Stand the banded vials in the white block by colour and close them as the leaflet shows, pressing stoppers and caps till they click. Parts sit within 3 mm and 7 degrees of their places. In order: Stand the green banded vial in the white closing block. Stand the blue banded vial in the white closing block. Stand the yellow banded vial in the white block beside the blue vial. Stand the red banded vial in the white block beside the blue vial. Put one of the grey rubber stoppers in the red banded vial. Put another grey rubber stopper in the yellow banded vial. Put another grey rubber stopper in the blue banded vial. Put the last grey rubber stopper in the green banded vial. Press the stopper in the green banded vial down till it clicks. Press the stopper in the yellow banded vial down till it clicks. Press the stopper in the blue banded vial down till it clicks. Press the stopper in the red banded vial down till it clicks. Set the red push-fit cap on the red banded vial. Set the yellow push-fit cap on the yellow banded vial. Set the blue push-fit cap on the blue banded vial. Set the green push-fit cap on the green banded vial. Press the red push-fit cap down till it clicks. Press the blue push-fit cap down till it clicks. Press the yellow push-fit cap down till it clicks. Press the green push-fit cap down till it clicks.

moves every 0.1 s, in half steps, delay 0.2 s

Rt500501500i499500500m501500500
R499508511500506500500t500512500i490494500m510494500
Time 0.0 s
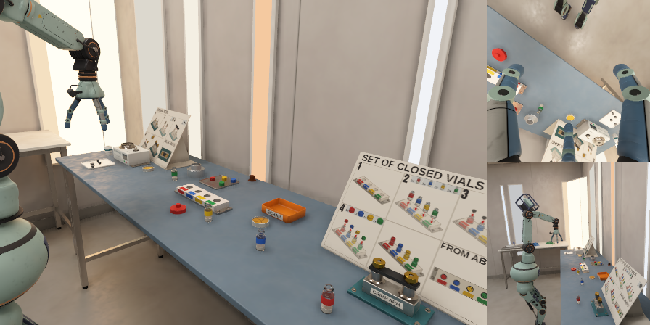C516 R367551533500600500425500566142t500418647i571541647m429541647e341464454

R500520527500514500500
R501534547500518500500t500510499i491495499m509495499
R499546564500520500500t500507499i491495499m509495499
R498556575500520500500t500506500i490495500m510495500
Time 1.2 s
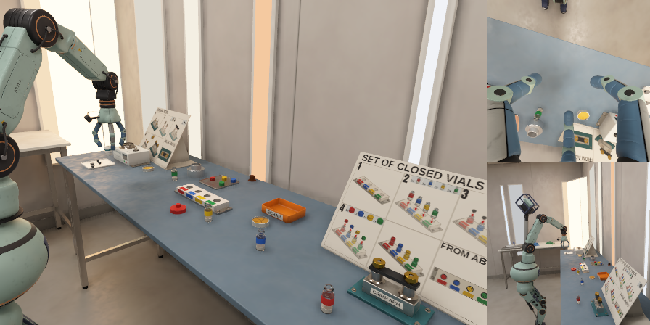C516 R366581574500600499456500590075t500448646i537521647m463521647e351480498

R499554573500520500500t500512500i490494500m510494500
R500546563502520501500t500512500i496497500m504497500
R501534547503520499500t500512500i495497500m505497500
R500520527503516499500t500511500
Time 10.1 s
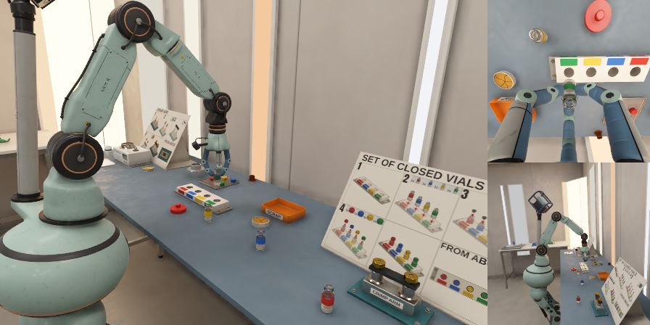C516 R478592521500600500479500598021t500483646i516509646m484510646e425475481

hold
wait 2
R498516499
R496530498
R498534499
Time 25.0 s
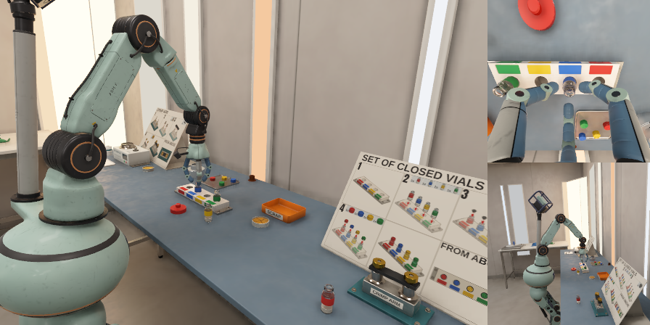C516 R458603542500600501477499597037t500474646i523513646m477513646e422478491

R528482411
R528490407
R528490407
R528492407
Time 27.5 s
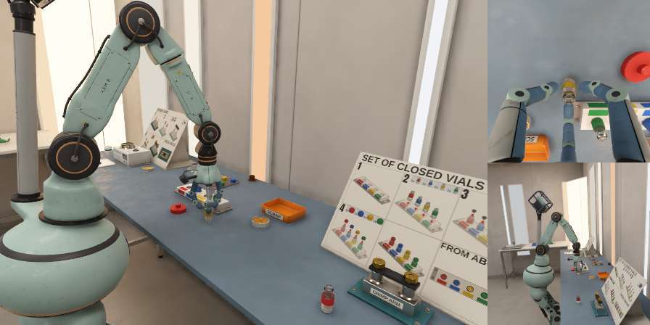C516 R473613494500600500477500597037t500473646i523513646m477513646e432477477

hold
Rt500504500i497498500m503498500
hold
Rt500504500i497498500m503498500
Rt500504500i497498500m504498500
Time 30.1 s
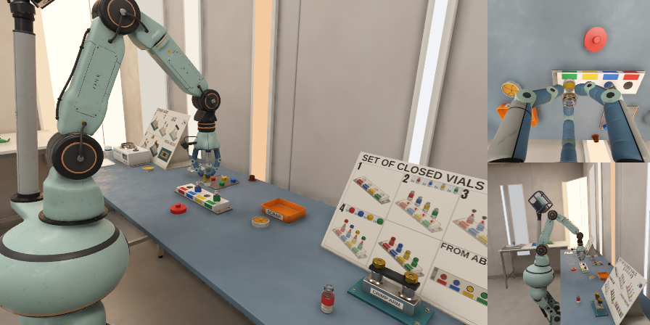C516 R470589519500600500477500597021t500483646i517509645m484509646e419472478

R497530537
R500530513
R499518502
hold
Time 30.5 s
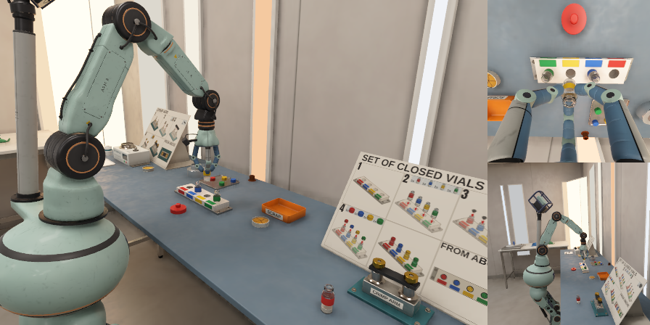C516 R468593532500600499477501597021t500483646i517509645m484509646e422475485

R500502500
hold
hold
hold
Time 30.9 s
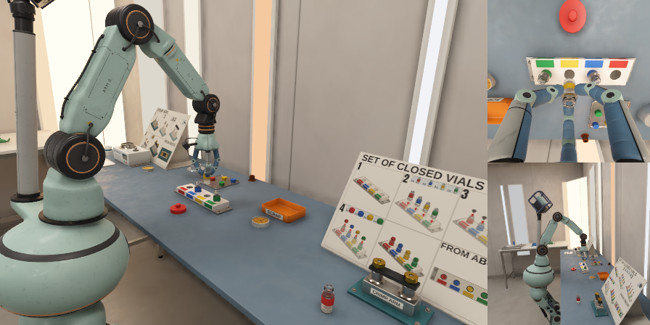C516 R468595532500600500477500597021t500483646i517509645m484509646e423476485

hold
R498516499
R500532500
R500538500
R500538500
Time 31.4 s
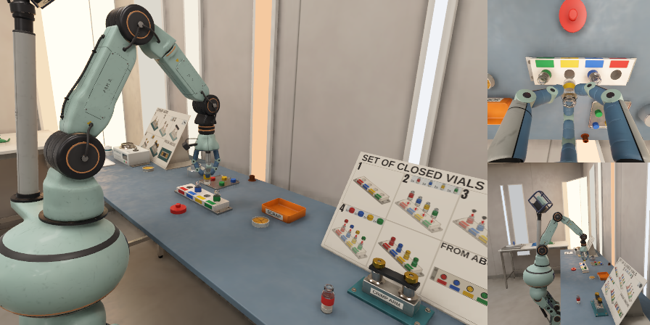C516 R468597532500600500477500597021t500483646i517509645m484509646e424477487

R500538500
R500538500
R500536500
R500530500
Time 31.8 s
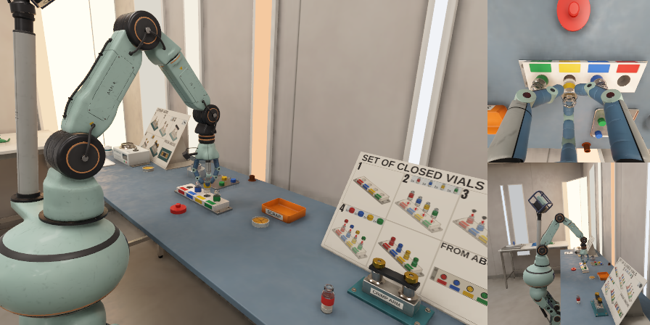C516 R468605532500600500477500597021t500483646i517509645m484509646e428480490

R498522499
R500514500
hold
hold
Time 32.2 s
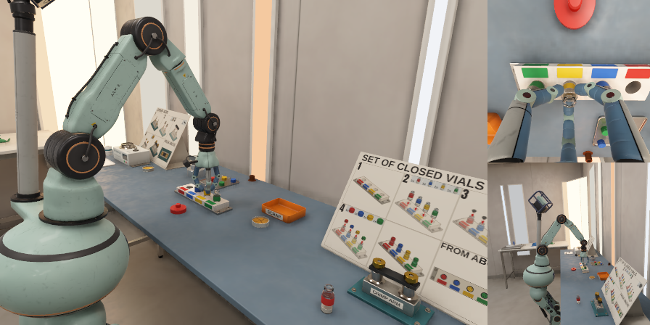C516 R468611532500600500477500597021t500483646i517509645m484509646e430482493

hold
Rt500506498i493496497m508496497
R500502500t500499500i499500500m501500500
Rt500498500i502501500m498501500
Rt500496500i503502500m496502500
Rt500494500i505503500m495503500
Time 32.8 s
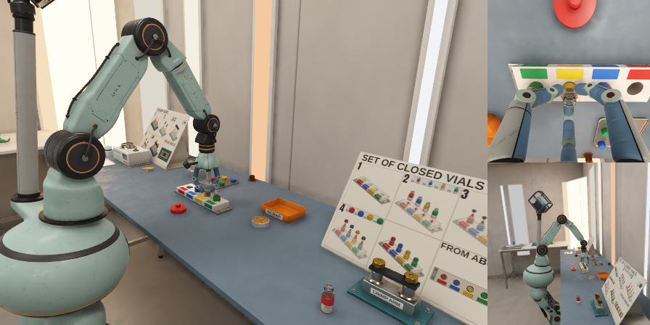C516 R468612532500600500477500597024t500481646i518510646m483510646e430482493

Rt500494500i505503500m495503500
Ri503502500
Ri501501501
Rm500500501
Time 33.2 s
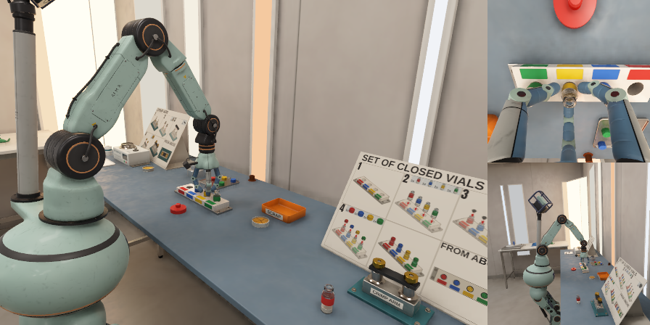C516 R468612532500600500477500597036t500475646i523513646m478513646e430483493

R500498500
R500494500
R500486500
R500472500
R500454500
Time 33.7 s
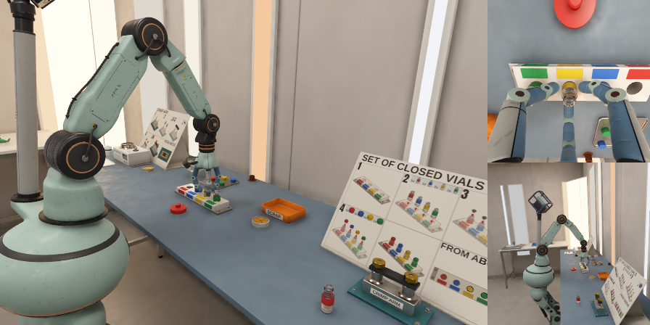C516 R468611532500600500477500597036t500474646i523513647m477513647e429482492

R508446484t500499501
R525450454
R538464427
R547480414
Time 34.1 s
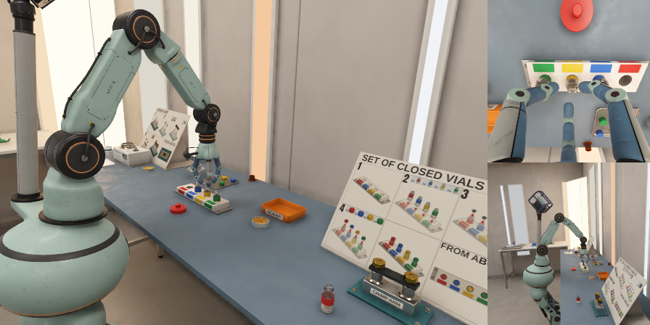C516 R470601529500600500477500597037t500474647i523513647m477513647e426478488

R551492407
R551496407
R554498406
R554498406
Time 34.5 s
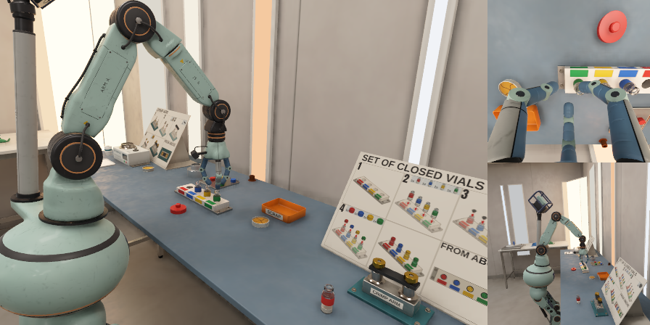C516 R480597511500600500477500597037t500473647i523513647m477513647e426475479

R551498407
R552498405
R552498405
R551496407
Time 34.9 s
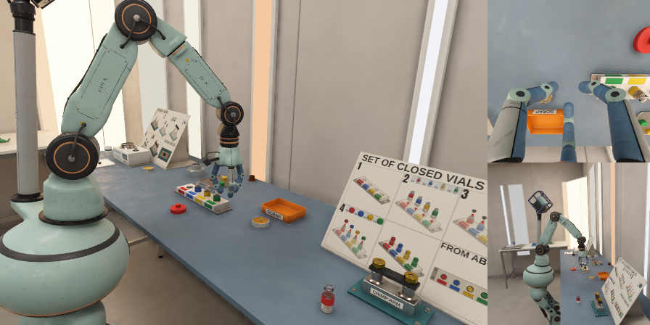C516 R493597487500600500477500597037t500473647i523513647m477513647e432475471

R551496407
R553498408
R550498409
R550498409
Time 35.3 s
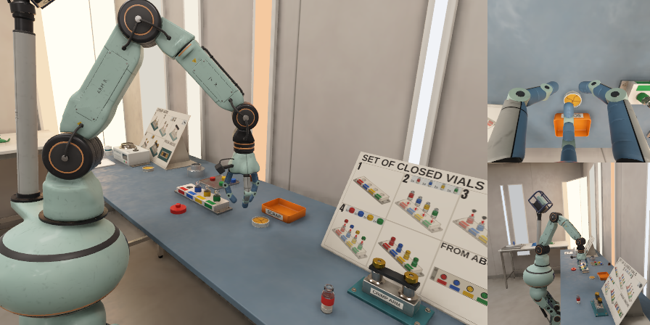C516 R505596466500600500477500597037t500473647i523513647m477513647e439478464

R550498409
R551498407
R552498405
R551498407
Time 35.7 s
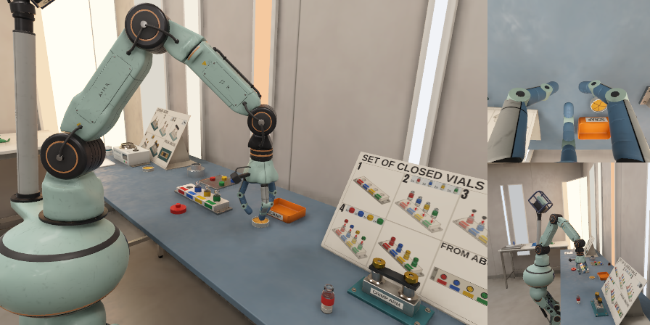C516 R516595446500600500477500597037t500473647i523513647m477513647e447482456

R551496407
R552496405
R552498405
R551500407
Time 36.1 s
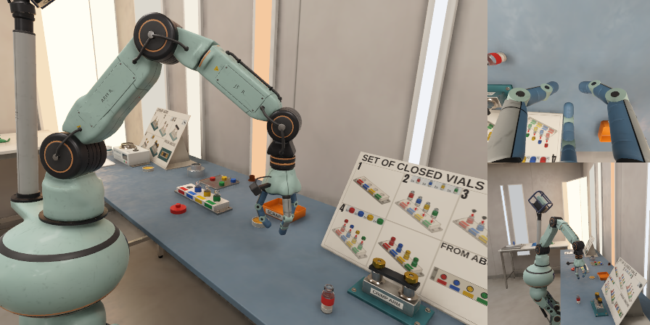C516 R528594425500600500477500597037t500473647i523513647m477513647e455489445

R552498405
R554498406501500498500
R548504412
R542512420
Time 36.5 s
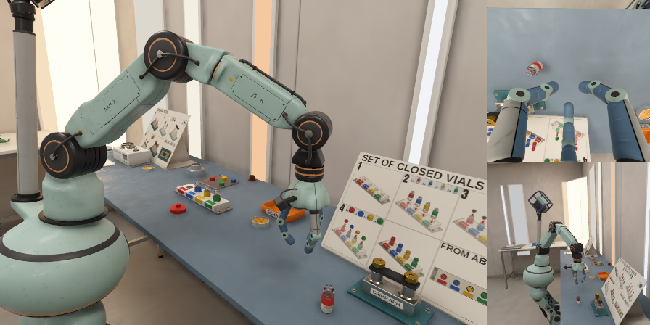C516 R539594404500600500477500597037t500473647i523513647m477513647e464501434

R533522443
R518534469
R507530490
R501516498
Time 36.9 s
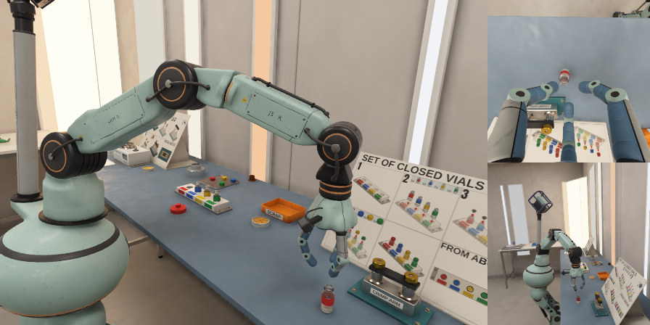C516 R546597392500600501477499597037t500473647i523513647m477513647e469512426

hold
hold
hold
hold
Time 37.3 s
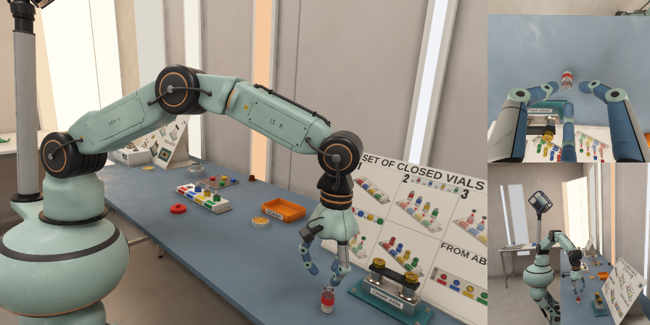C516 R546601392500600500477500597037t500473647i523513647m477513647e470515425

hold
R500502500
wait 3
R503514499
R506530496
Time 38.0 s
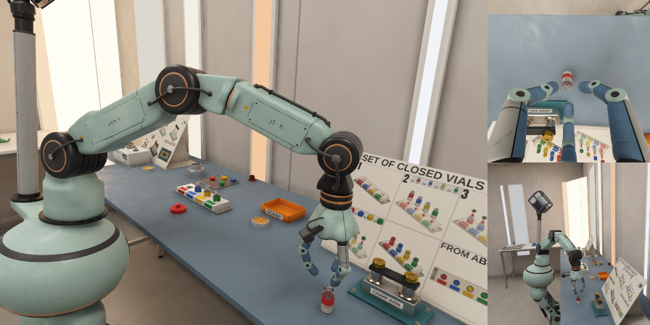C516 R546601392500600500477500597037t500473647i523513647m477513647e470515425

R506540496
R503540499
R500540500
R500534500
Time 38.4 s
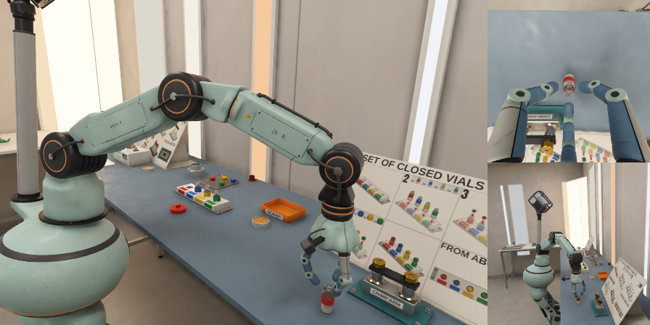C516 R547609391500600500477500597037t500473647i523513647m477513647e472519424

R500522500
hold
R500502500
hold
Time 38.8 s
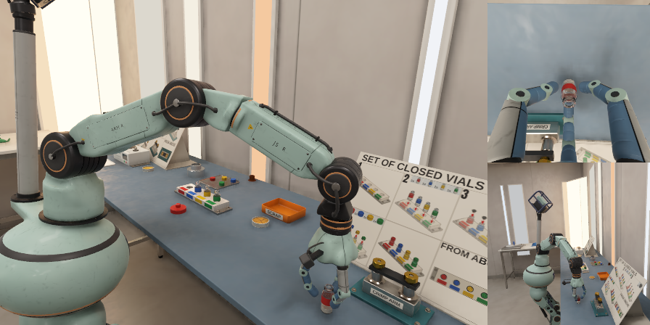C516 R547614391500600500477500597037t500473647i523513647m477513647e473521424

hold
Rt500506500i495497500m505497500
hold
Rt500506500i495497500m505497500
Rt500506500i495497500m505497500
Rt500506500i495497500m505497500
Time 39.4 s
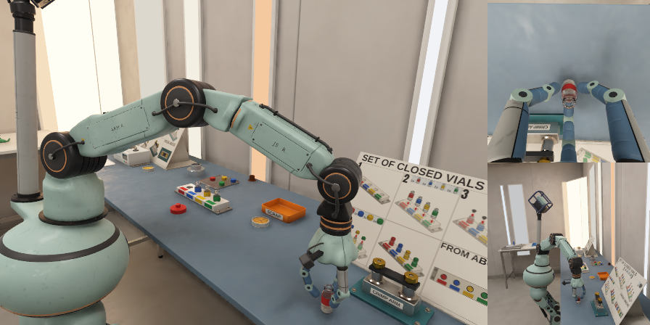C516 R547614391500600500477500597028t500478647i519511647m481511647e473521424

Rt500502499i498499499m502499499
Rt500506497i492496496m508496496
Rt500511494i486492492m514492492
Rt500514493i483490490m518490490
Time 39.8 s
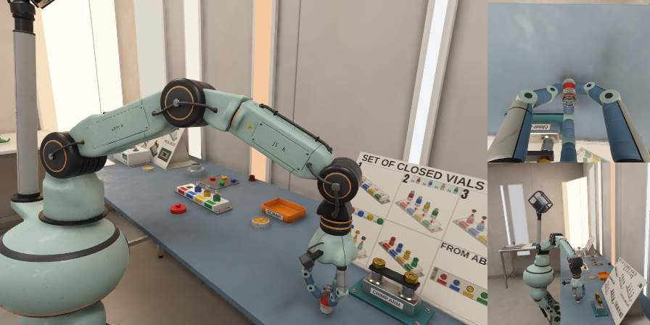C516 R547614391500600500477500597023t500481647i518510647m483510648e473521424

hold
R500496500t500512494
R500486500
R500470500
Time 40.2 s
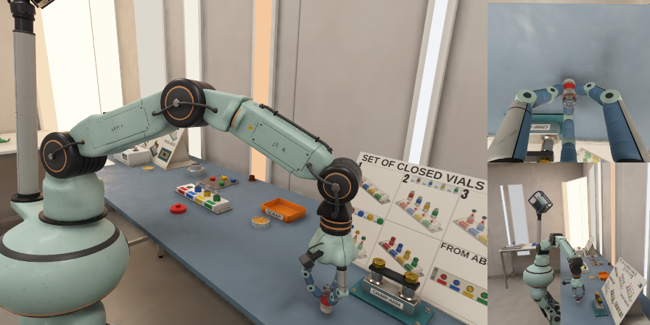C516 R547614391500600500477500597021t500483646i516510646m484509647e473521424

R499454502
R495434511
R487420522
R474422543
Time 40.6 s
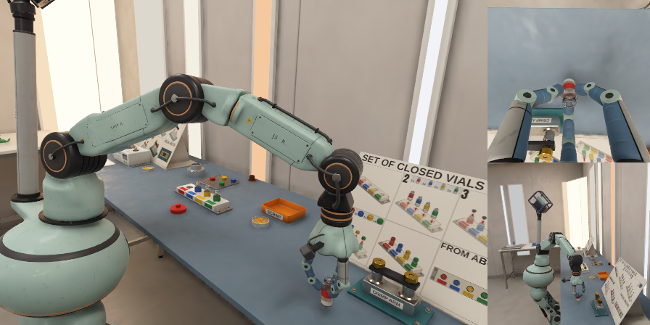C516 R547606391500600500477500597021t500483646i516510646m484509647e471516425

R460442567
R452464583
R447484588
R445494593
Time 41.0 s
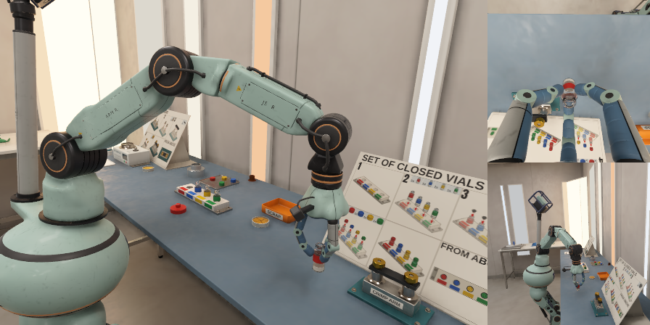C516 R540591403501600500477500597021t500482646i516510646m484509647e462499434

R445498593
R446498591
R444498590
R445496589
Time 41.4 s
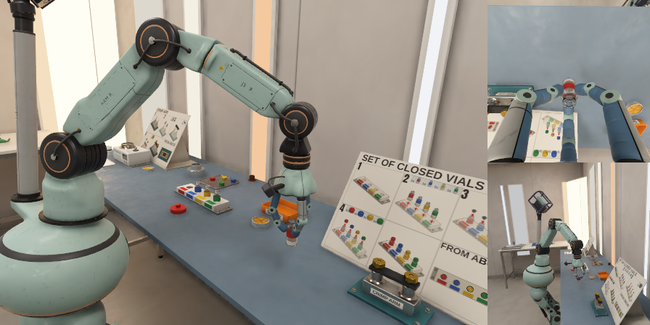C516 R528590423501600500477500597021t500483646i516510646m484509647e452487446

R446496591
R445498593
R445498593
R445498593
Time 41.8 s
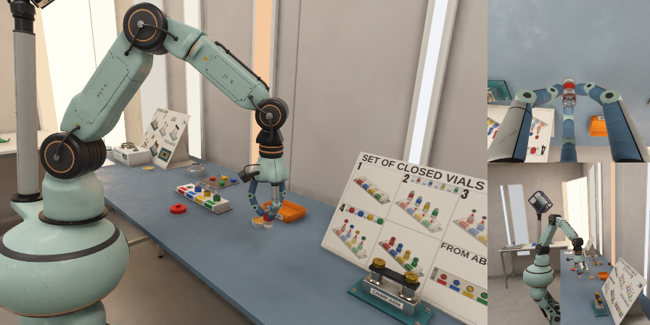C516 R516589443501600500477500597021t500483646i516510646m484509647e442479456

R445498593
R445498593
R446496590501502503500
R446496591
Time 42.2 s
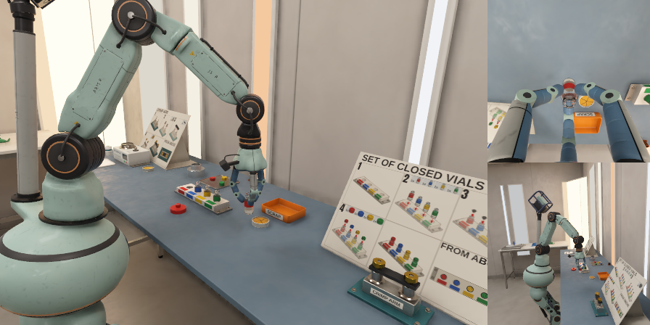C516 R503589463501600500477501597021t500483646i516510646m484509647e433474463

R446498591
R445498593
R445498593
R445498593m518492490
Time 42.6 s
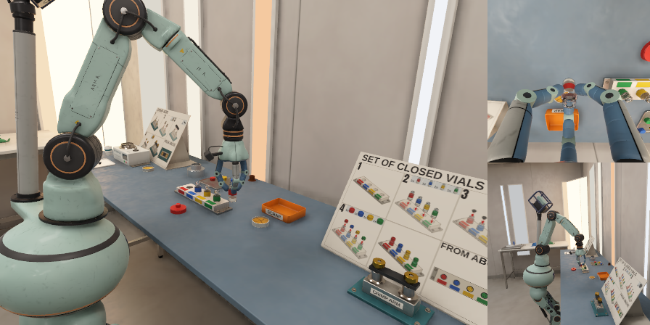C516 R492589481500600499478501598021t500483646i516510646m484509647e426472467

R446498591
R445498593
R445498593
R445498593
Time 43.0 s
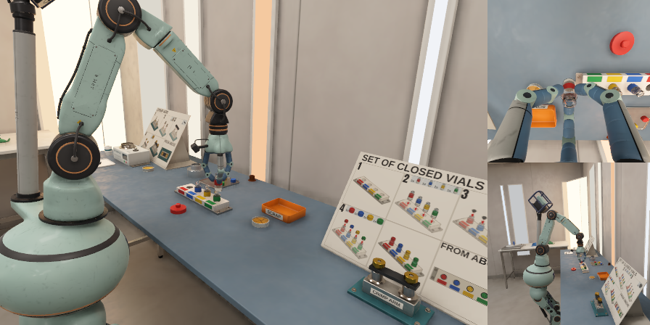C516 R478588503500600499478501598021t500482646i517509646m485509646e419470473

R447498592
R446498594
R445498593
R445498593
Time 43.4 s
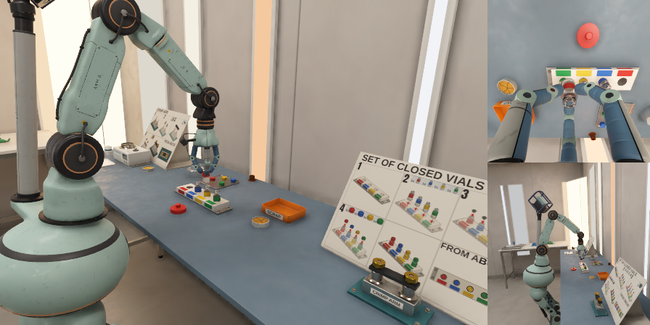C516 R466588523500600500478500598021t500482646i517509646m485510646e417471478

R446500594
R449506589i483491491m516490491
R454512580
R464522558
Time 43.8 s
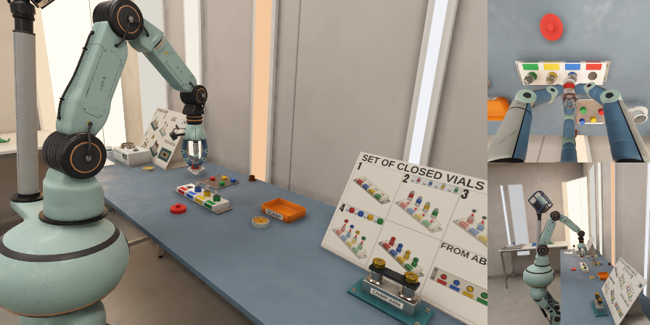C516 R454588543500600500478500598021t500482646i517509646m485510646e416474487

R483532530
R495530511
R499516502
R500506500
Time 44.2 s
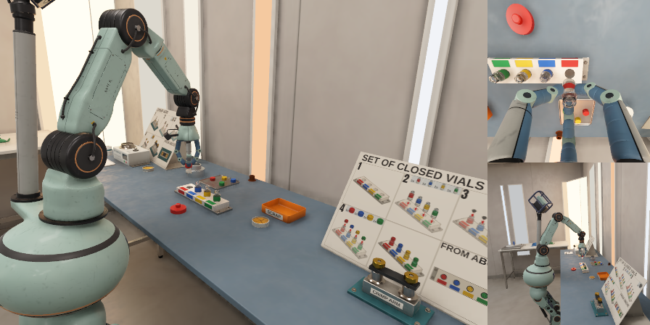C516 R447593554500600500478500598021t500482646i517510646m484509646e416477494

hold
hold
hold
hold
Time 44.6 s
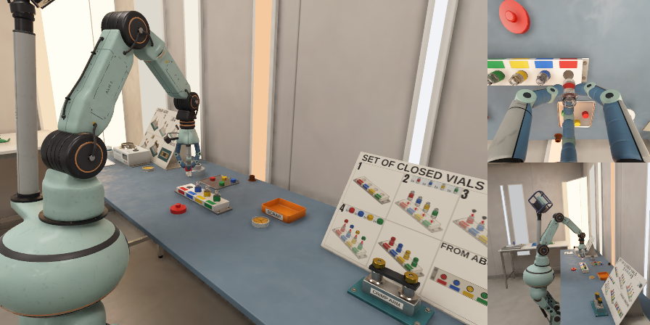C516 R447594554500600500478500598021t500482646i517510646m484509646e417478494

hold
R503516499
R503532499
R502538501
R500538500
R500538500
